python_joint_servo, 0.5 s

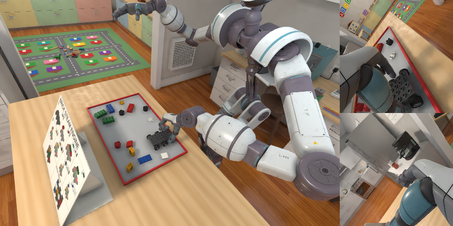R joints 17 59 32 127 -108 51 -91, 629 -411 457, 53 81 -25, 82 -57 -9, 119, tips 21 -14 152, 30 130 154, 6 130 155. L joints 75 67 -80 131 52 -40 -10, 524 148 47, 29 4 -96, -26 97 -3, 49, tips 22 -10 153, 22 -104 155, 8 -55 93. Torso joints 487. Base. Camera 766 741 783, -29 -68 -67, -95 30 10
right.servo_j([0.289, 1.038, 0.550, 2.217, -1.889, 0.893, -1.581])
right.gripper.move(0.119)
right.move_thumb(0.021, -0.014, 0.152)
right.move_index(0.030, 0.130, 0.154)
right.move_middle(0.006, 0.130, 0.155)
left.servo_j([1.306, 1.162, -1.395, 2.286, 0.911, -0.706, -0.168])
left.gripper.move(0.049)
left.move_thumb(0.022, -0.010, 0.153)
left.move_index(0.022, -0.104, 0.155)
left.move_middle(0.008, -0.055, 0.093)
torso.move(0.487)
base.move(0.000, 0.000, 0.000)

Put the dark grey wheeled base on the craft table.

left.servo_j([1.299, 1.160, -1.396, 2.281, 0.903, -0.700, -0.168])
left.gripper.move(0.038)
left.move_thumb(0.022, -0.017, 0.153)
left.move_index(0.022, -0.095, 0.155)
